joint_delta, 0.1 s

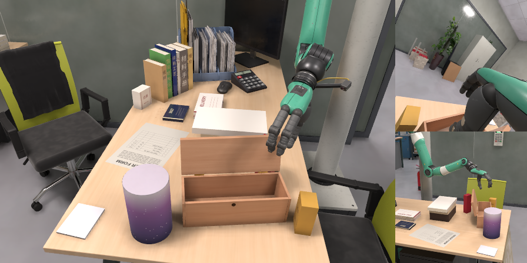R joints -79 15 99 -20 -59 20, 266 674 972, 21 31 -93, 47 80 37, 80, tips 21 8 154, 30 108 155, 6 108 154. Camera 430 1356 1452, 8 -83 -55, -100 -10 0

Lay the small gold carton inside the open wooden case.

R490523444553518418501t500499500i500500500m500500500
